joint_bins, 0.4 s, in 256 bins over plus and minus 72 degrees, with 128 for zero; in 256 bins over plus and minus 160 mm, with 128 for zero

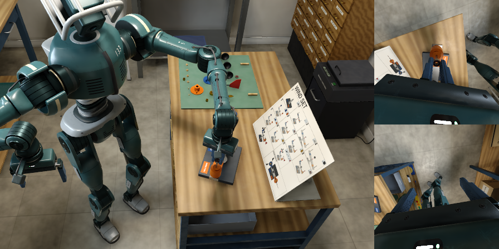R joints 136 102 -113 135 -80 112 -105, 257 -386 300, 0 -1 -100, -62 -78 1, 110. L joints 91 16 -93 63 92 -87 -29, 576 92 216, 1 -1 -100, -97 -26 -1, 17. Torso joints 496. Base. Camera 931 -548 1182, -42 53 -74, 76 65 4

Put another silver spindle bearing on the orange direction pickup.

128 128 128 128 128 128 128 255 128 128 128 127 128 128 128 0 128 128 128 128
